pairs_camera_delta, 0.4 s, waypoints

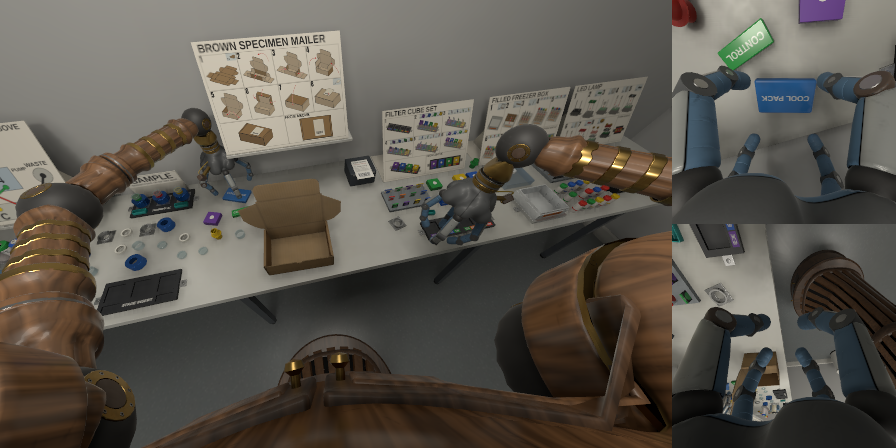R 304 20 658, -22 61 76, -59 54 -61, 60, tips 0 -40 179, 39 0 179, 0 40 179, -40 0 179. L -440 -168 949, 1 56 83, -82 48 -31, 126, tips 0 73 179, 73 0 179, 0 -73 179, -73 0 179. Base. Head -8 56. Camera 764, 0 -56 -83

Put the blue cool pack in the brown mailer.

R: position x=+0 y=+0 z=+0 thumb thumb_x=+0 thumb_y=+0 thumb_z=+0 index index_x=+0 index_y=+0 index_z=+0 middle middle_x=+0 middle_y=+0 middle_z=+0 ring ring_x=+1 ring_y=+0 ring_z=+0 | L: position x=-5 y=+25 z=+39 rotation rx=-0.6 ry=-0.4 rz=+0.3 grip=-14 thumb thumb_x=+0 thumb_y=-6 thumb_z=+0 index index_x=-7 index_y=+0 index_z=+0 middle middle_x=+0 middle_y=+7 middle_z=-1 ring ring_x=+7 ring_y=+0 ring_z=-1 | base forward=+0 left=+0 turn_left=+0.0
